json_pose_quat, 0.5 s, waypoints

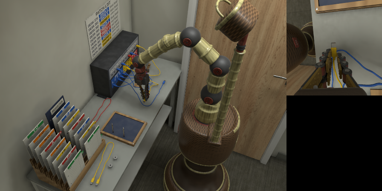R 459 -79 898, -18 12 -98, 96 -21 -20, 13. Camera 165 1292 2308, 16 -69 -71, -98 -22 0
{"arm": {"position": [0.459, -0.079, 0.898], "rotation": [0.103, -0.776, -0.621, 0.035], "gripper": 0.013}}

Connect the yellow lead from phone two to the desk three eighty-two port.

{"arm": {"position": [0.423, -0.111, 0.996], "rotation": [0.077, -0.918, -0.389, -0.010], "gripper": 0.000}}
